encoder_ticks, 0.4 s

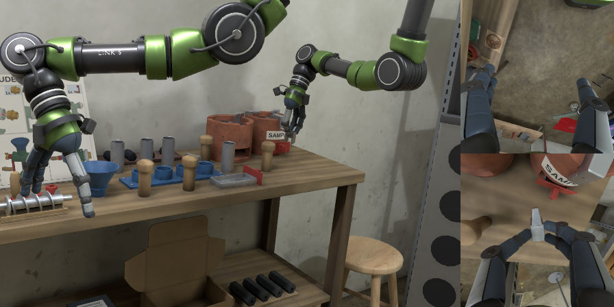R joints 23 0 95 31 -100 71, 461 -340 116, 10 -17 -98, -5 -98 17, 17, tips 0 -16 144, 12 18 146, -12 18 146. L joints 41 32 53 -28 -115 -46, 442 593 138, 0 0 -100, -100 0 0, 126, tips 0 75 145, 12 -74 147, -12 -74 147. Torso joints 835. Base. Camera -224 1122 457, 51 -82 -26, -84 -54 8
2312,2050,3132,2399,909,2858,17,0,-16,144,12,18,146,-12,18,146,2512,2415,2647,1735,744,1528,126,0,75,145,12,-74,147,-12,-74,147,835,0,0,2048

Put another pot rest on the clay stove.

2231,2091,3190,2248,802,2522,2,0,-5,140,12,9,142,-12,8,143,2513,2414,2648,1735,744,1527,126,0,75,145,12,-74,147,-12,-74,147,835,0,0,2048
